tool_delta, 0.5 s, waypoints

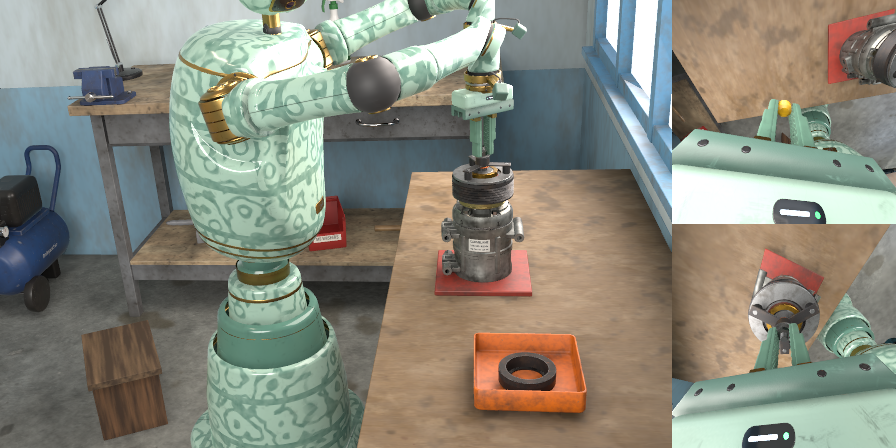R 248 523 1521, 0 100 -1, -90 0 -44, 16. L 284 478 1775, 0 100 -1, -55 0 -84, 18. Base. Camera 797, -3 40 92, 100 7 0

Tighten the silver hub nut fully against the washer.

R498502505498500634492 L500500500500500500491 B500500500
